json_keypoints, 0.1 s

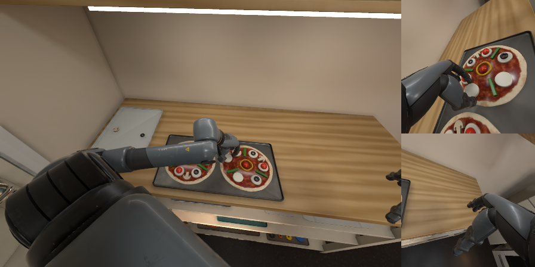R 488 -224 1094, 0 0 -100, 99 -12 0, 96, tips 17 -13 122, 29 106 123, 6 107 125, -18 107 121. L 468 183 911, 0 -1 -100, -94 35 -1, 21, tips 17 -20 123, 26 -70 125, 6 -44 67, -13 -42 60. Base. Head 38 48. Camera 112 48 1451, 53 41 -74, 62 -79 0
{"right": {"points": [488.3, -224.1, 1213.8, 430.4, -216.7, 1094.0, 545.5, -231.0, 1093.6], "thumb": [16.8, -12.7, 121.9], "index": [29.1, 106.0, 123.5], "middle": [5.6, 107.0, 124.6], "ring": [-18.0, 106.8, 121.1]}, "left": {"points": [467.3, 183.3, 1031.2, 448.8, 189.7, 911.0, 486.9, 175.5, 911.3], "thumb": [16.5, -19.9, 123.2], "index": [25.7, -70.4, 124.9], "middle": [5.6, -43.8, 66.7], "ring": [-13.4, -41.6, 59.7]}, "base": [0.0, 0.0, 0.000], "head": [0.663, 0.836]}

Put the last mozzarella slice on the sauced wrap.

{"right": {"points": [488.3, -224.2, 1213.7, 430.4, -216.8, 1093.9, 545.5, -231.0, 1093.5]}, "left": {"points": [463.5, 172.7, 1023.1, 452.2, 175.8, 902.9, 476.2, 165.7, 903.2], "thumb": [17.5, -25.8, 122.5], "index": [25.8, -64.8, 123.9], "ring": [-13.2, -41.1, 60.0]}, "head": [0.662, 0.837]}
